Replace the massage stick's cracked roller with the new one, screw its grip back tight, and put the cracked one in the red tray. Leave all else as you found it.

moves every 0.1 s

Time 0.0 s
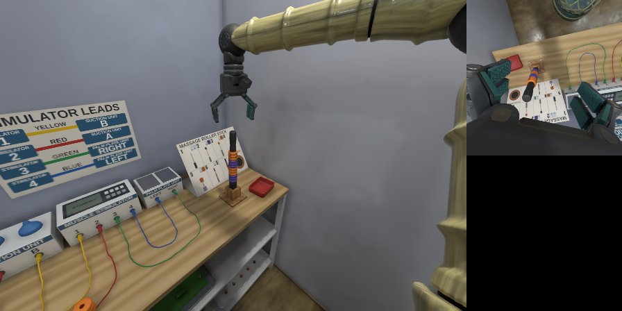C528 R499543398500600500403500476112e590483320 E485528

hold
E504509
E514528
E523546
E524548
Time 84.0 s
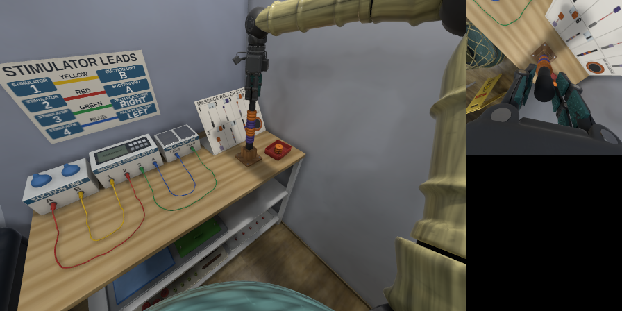C540 R520565426500600500527500596039e594495332 E491540

R500500500500446500500e514519510
R499499500500446500500
R499500500500447500500e512518509
R500500499500447500500e512519509
R500500500500447500500
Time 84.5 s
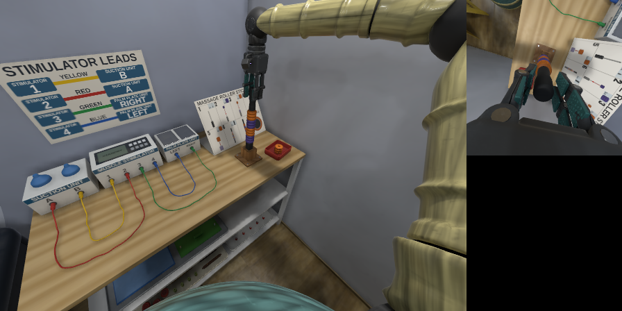C540 R520565426500600500431500572039e601505337 E491540

R500500500500448500500e508516508
R499500499500448499500
R499501499500448499500e507516507
R499500500500448500500
R500500500500448500500e506515507
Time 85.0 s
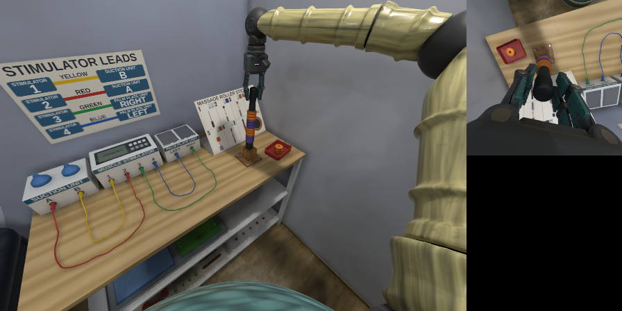C540 R520566426500600500402500480039e605513341 E491540

R499500500500448500500
R499500500500448500500e505514506
R499500499500448500500
R500500500500448500500e504513505
R500500499500448500500
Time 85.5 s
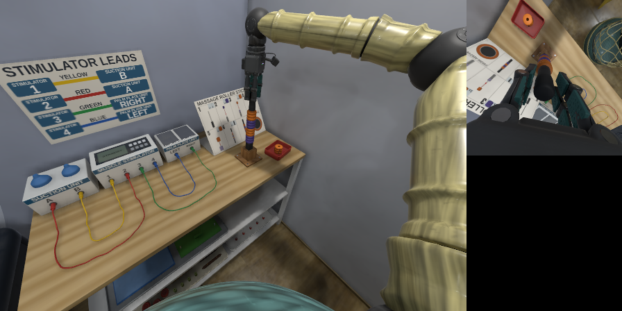C540 R520566426500600500464500407039e607521344 E491540

R499500500500448500500e503513505
R499500500500448500500
R500500500500449500500e501511505
R500500499501450500500
R499500499501451500500e502511504
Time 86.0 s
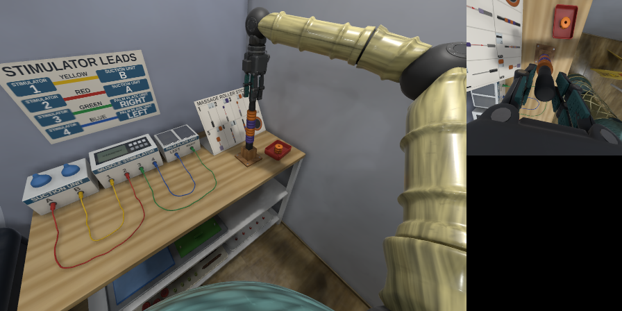C540 R520566426500600500559500419039e608526346 E491540

R499499500500451499500
R499500500500450499500e500511505
R499499500500450500500
R501500500500450500500e502510504
R500500499500451500500
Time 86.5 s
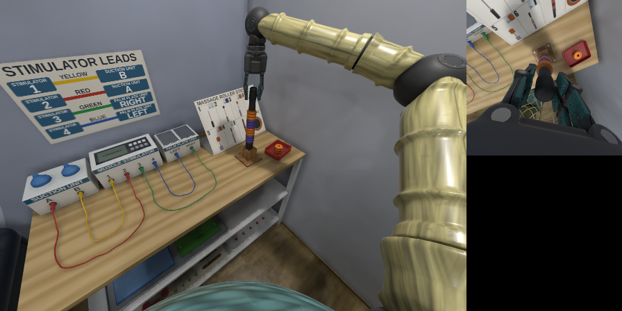C540 R520565427500600500600500502039e609532349 E491540

R499501499500456500500e500507503
R499500500500465500500
R499499500500477500482
hold
R499500499500505500500e500502501
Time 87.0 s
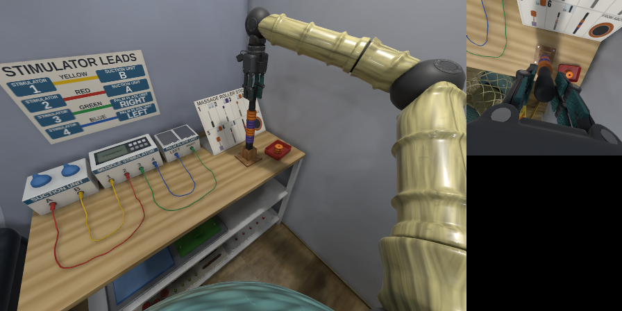C540 R520565426500600500584500554029e609534350 E491540

R500500500500518500500
R500500500500531500500e500495498
R499500499500542500500
R499500499500548500490e500493497
R499500500500549500500
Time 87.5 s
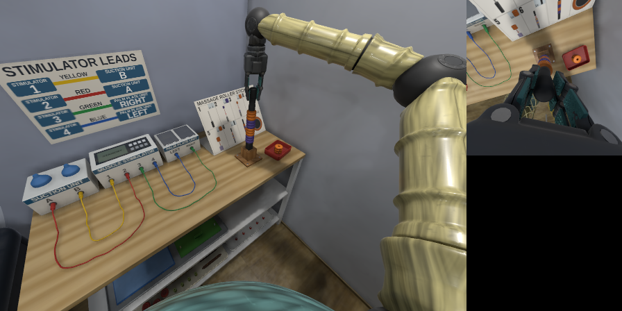C540 R520566426500600500600500494029e609532349 E491540

R500500500500550500500e499492497
R500500500500550500500
R500500500500550500500e499491496
R499500500500550500500
R499500500500550501500e499491496
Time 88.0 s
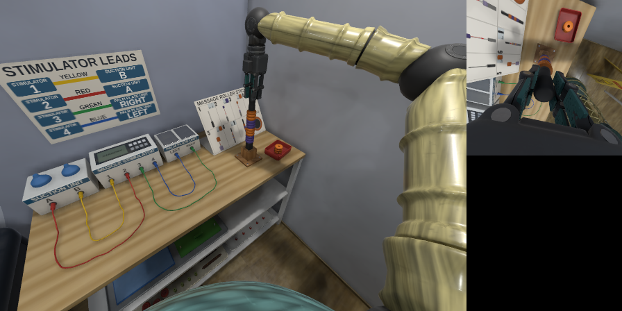C540 R520566426500600500552500415028e608526346 E491540

R499500499500550500500
R500500500500550500500e499491496
R500500500500550500500
R499500500500551500500e497489495
R499500499500552500500
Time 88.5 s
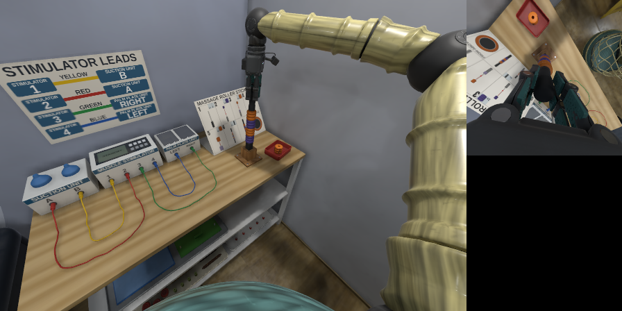C540 R520566426500600500459500409028e607520344 E491540

R499500500500552500500e497488495
R499500500500552501500
R500500500500553501500e496488495
R500500500499553501500
R499500500499552501500e494487494
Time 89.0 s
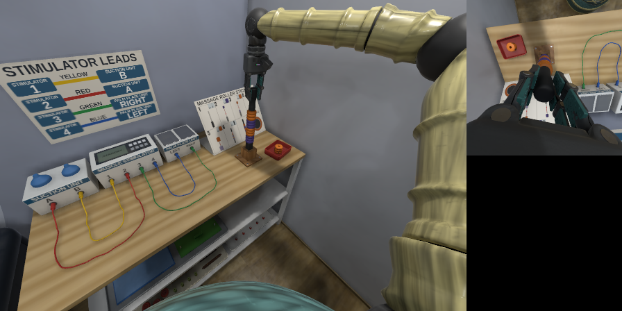C540 R520566426500600500401500487028e604513341 E491540

R499500500500552500500e495487494
R499500500500552500500
R500500500500552501500e494485493
R499500500500552501500e494486492
R499500500500552500500e492485492
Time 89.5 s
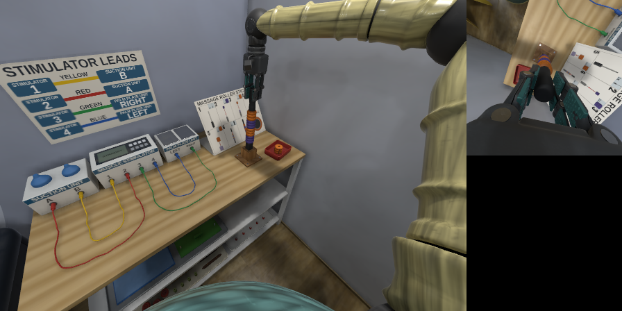C540 R520566426500600500436500577028e600505337 E491540

R500500500500553500500
R500500500500553500500e490484491
R499500500501553500500
R500500500500553500500e486482490
R499500500500545500500
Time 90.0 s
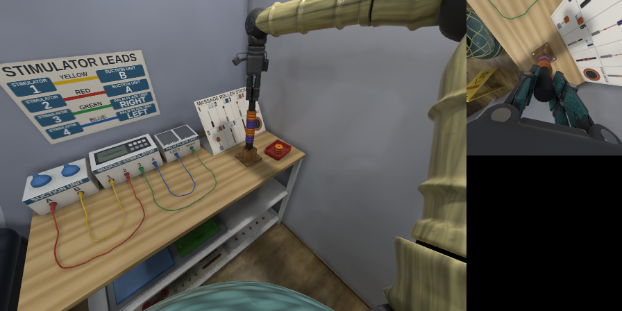C540 R520566427500600500531500595028e594495332 E491540

R500499500500534500500
R500499500500519500500
R500499499500507500500
hold
hold
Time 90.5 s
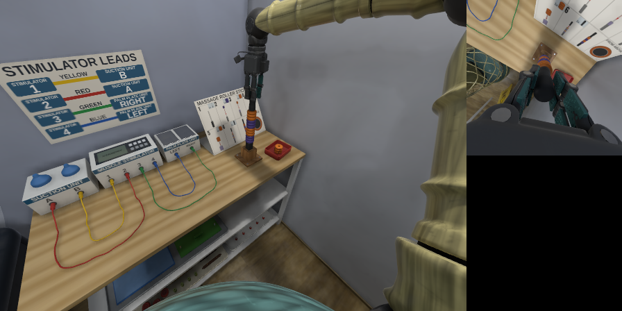C540 R520566426500600500561500579028e590491330 E491540

R499499500500499500511e494495498
R499499500500497500500e490492496
R499499499500487499500e494495498
R500500500500475499500
R500501500500462500500
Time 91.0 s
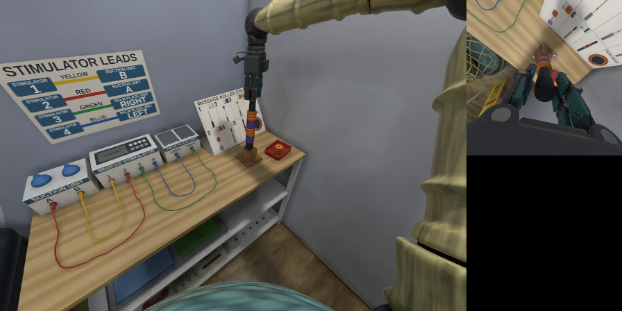C540 R520566426500600500543500590040e589489329 E491540

R500501500500451500500e517518510
R500500500500446500500
R500500500500445500500e516520510
R499500499500446500500e515520510
R500500500500448500500
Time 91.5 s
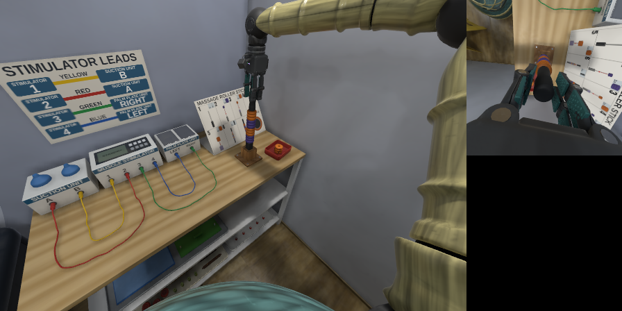C540 R520566426500600500447500585040e597499334 E491540

R500500500500448499500e511517509
R499500499500448499500
R499500500500448500500e509517508
R499500500500448500500
R500500500500448500500e508517508
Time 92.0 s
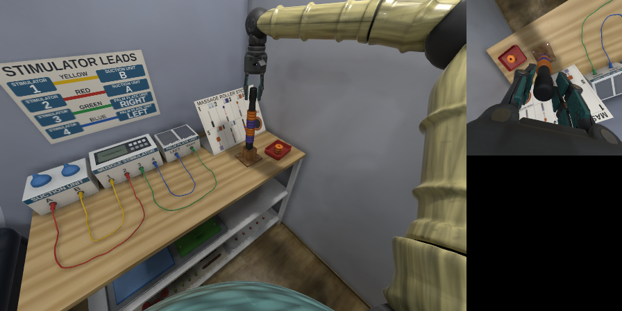C540 R520566426500600500400500501040e602508339 E491540

R499500499500448500500
R500501500500447500500e506515507
R499499500500447499500e505515507
R499500499500448499500
R499500500500448500500e505514506
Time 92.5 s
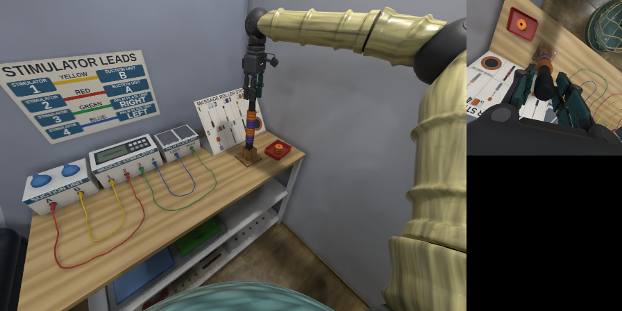C540 R520566426500600500446500416040e606516342 E491540

R500500499500448500500
R500500500500448500500e504513505
R499500500500448500500
R499500500500449500500e502512505
R499500499500450500500
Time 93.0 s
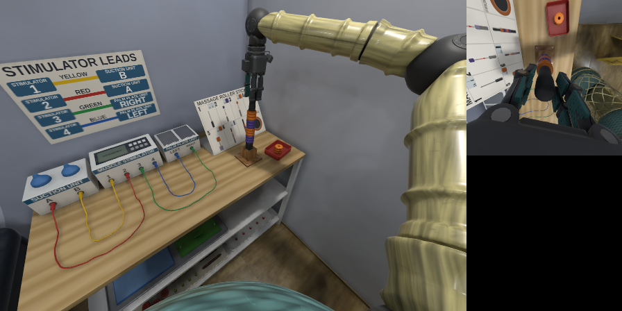C540 R520566426500600500542500409040e608523345 E491540

R500500500500450499500e502512505
R500500500501450500500
R499500500500450500500e502511504
R500500499500450500500
R499500499500450500500e501510504
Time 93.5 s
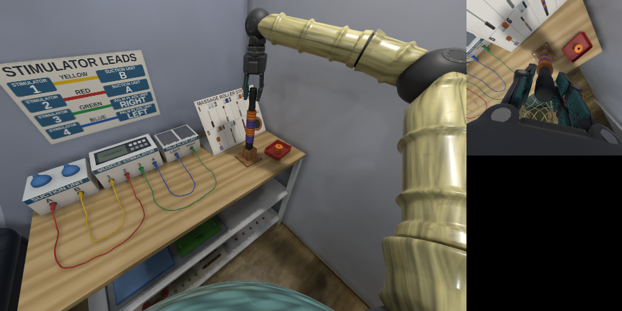C540 R520566426500600500599500483040e609529348 E491540

R499499500500451500500
R500500500500456499500e500509504
R499500500500464500500
R499500499500477500482
R500500499
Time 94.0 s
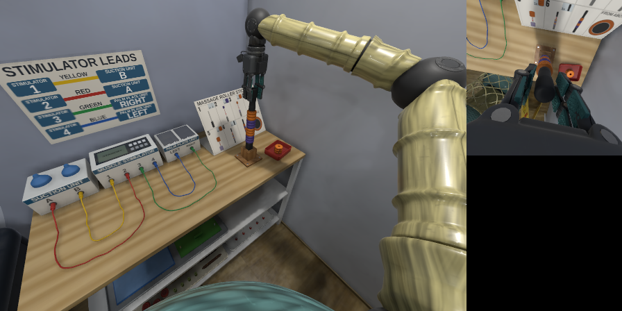C540 R520566426500600500585500553036e609533349 E491540

R500500500500505500500
R500500500500518500500
R499500500500531500500e500496498
R499500499500542500500
R499500500500548500490e499492497
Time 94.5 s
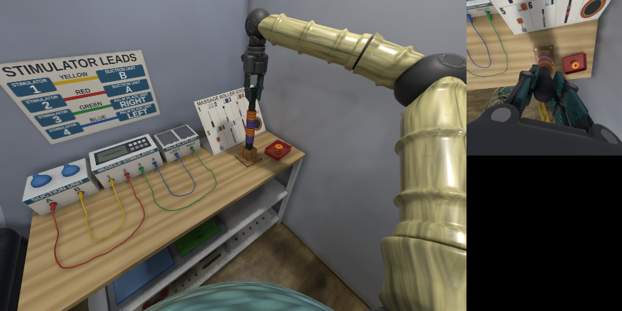C540 R520566426500600500599500513028e609530348 E491540

R499500500500550500500
R500500500500551500500e499491496
R500500499500550500500
R500500500500550500500e499491496
R499500500500550500500
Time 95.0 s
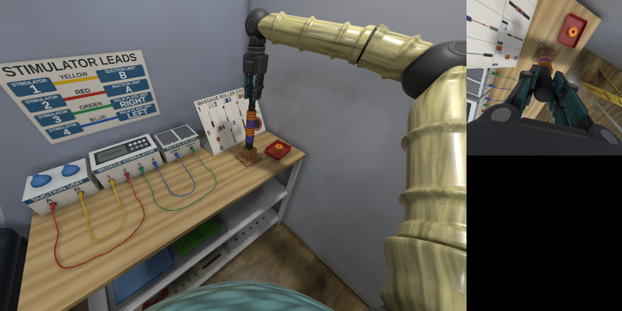C540 R520566426500600500567500426028e608525346 E491540

R499500500500550500500e498490496
R499500499500551500500
R499500500500551500500e498490495
R499500500500551500500
R499500500500551500500e497489495
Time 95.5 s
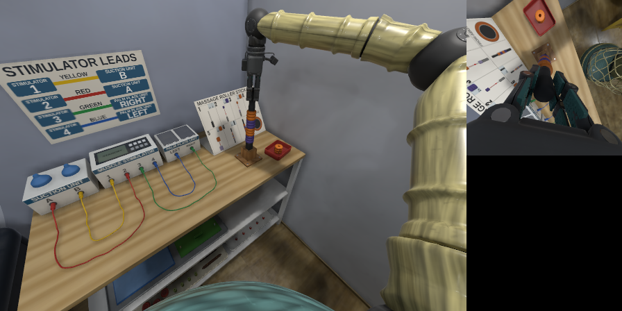C540 R520566426500600500476500403028e606519343 E491540

R500500500500552501500
R500500500500553501500e496487494
R499500500500553500500
R499500500499552500500e494487494
R499500500500552501500
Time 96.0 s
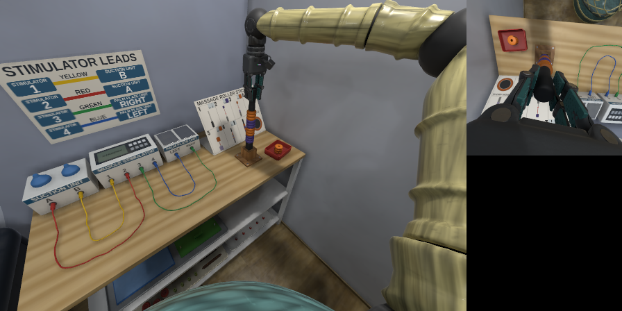C540 R520566426501600500405501469028e604511340 E491540

R500500500500553501500e495487494
R500500499500553501500
R499499500500553501500e493485493
R499499500500553500500
R499499500500552501500e490484492
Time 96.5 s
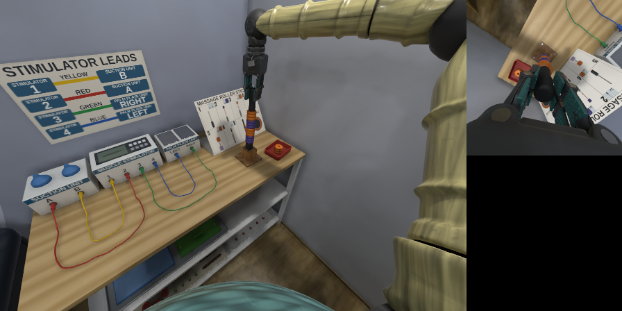C540 R520566426500600500424500565028e599502336 E491540

R499499500500552501500e491485492
R500499500500554500500
R500499500500555500500e487482490
R499499499500555500500
R500499500500554500500e483482489
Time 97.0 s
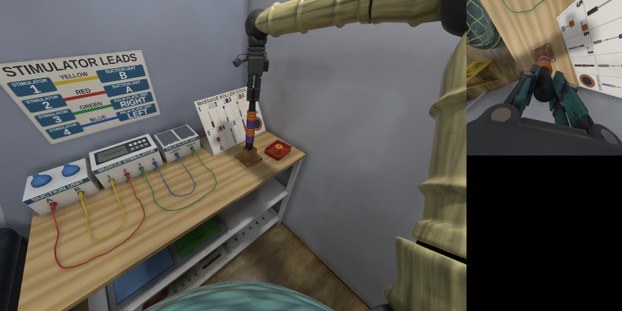C540 R520566426500600500517500599028e591493331 E491540

R499499500500544500500
R499499499500532500500e478480488
R500499499500518500500
hold
R500499500
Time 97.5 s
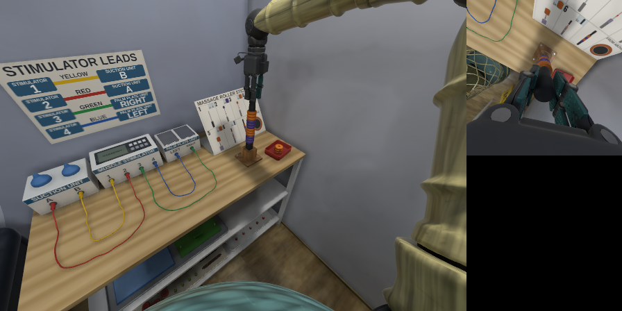C540 R520566426500600500563500577028e584485327 E491540

hold
hold
R499499499500500500511e494495497
R500499500500497500500e491493496
R499499500500488500500e494496498
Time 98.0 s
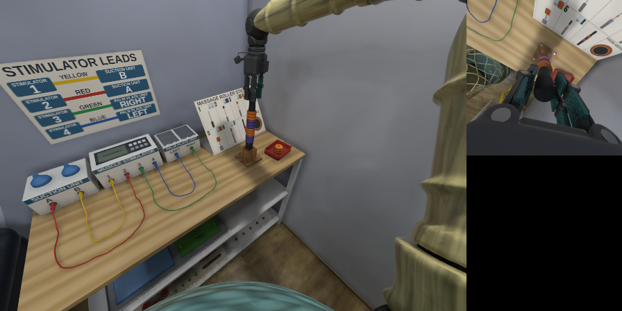C540 R520566426500600500562500579040e581484326 E491540

R500500500500476500500
R500500500500462500500e515511507
R500500500500452500500
R500500500500447500500e521519511
R499500500500446500500e522521511
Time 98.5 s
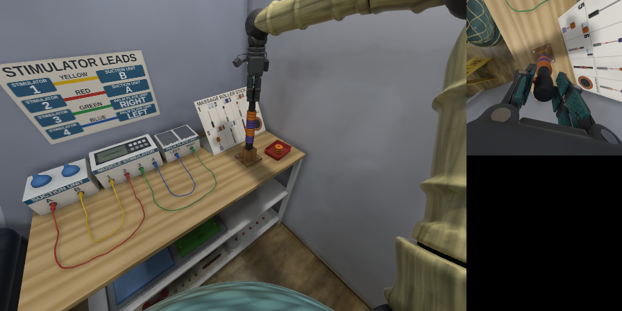C540 R520566426500600500491500600039e589490329 E491540

R500500500500446499500e519521511
R500500500500446499500
R499501499500447500500e515519509
R499500499500447500500
R500500500500446500500e513519510
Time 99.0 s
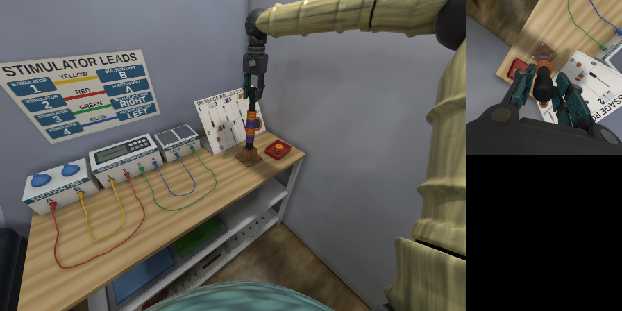C540 R520566426500600500410500543039e597500335 E491540

R500500500500446500500
R500501500500447500500e510517509
R499500499500448500500
R499500499500458500500e506514507
R499500500500470499482
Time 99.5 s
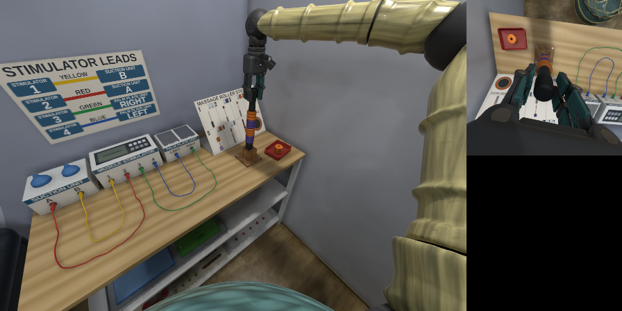C540 R520566426500600500413500451039e603509339 E491540

R500500500500485499500
R499499499500498500500
R499500499500510500500
R500500500500520500500e498496498
R500500500500532501500
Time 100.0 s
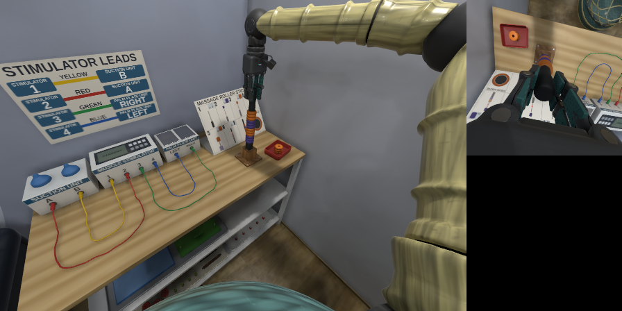C540 R520566426500600500412500452029e603509339 E491540

R500500500500541501490e495488494
R499500499500544500500
R499500499500545500500e492487494
R499500500500545500500
R500500500500545501500e491487494
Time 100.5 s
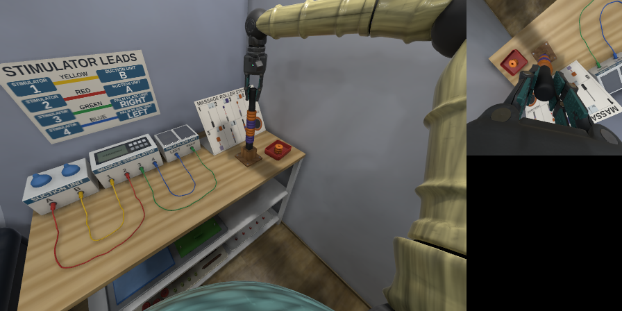C540 R520566426500600500406500533028e598501335 E491540

R499500500500542500500
R499500500500537500500e491488494
R499499500500534500500
R500499500500532500500
R500499499500527500500e494492495
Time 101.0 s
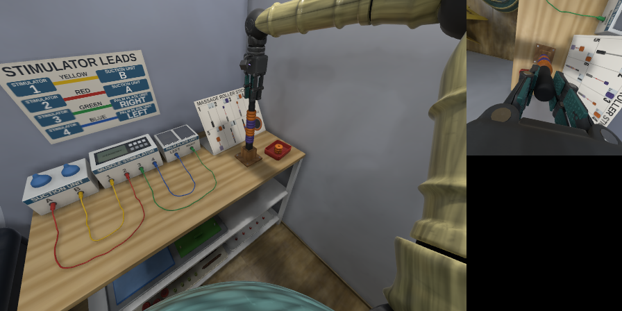C540 R520566426500600500449500586029e593494332 E491540

R499499500500521500500
R499499500500517500500
R499499500500514500500
R499499500500508500500
hold
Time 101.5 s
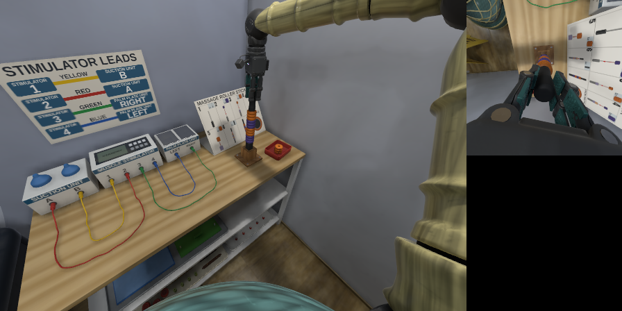C540 R520566426500600500474500597028e590492331 E491540

hold
R499499500501502500532
hold
R500499499500501500500
hold
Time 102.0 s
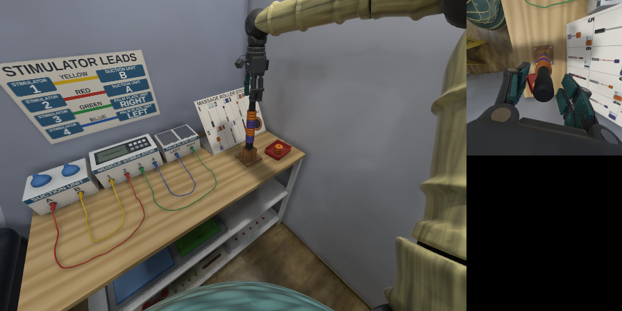C540 R520566426500600500475500597060e590491330 E491540

R500496500500500500520
R499489500
R499476499e499496497
R500462499e498493494
R501457494500498500500e499490490
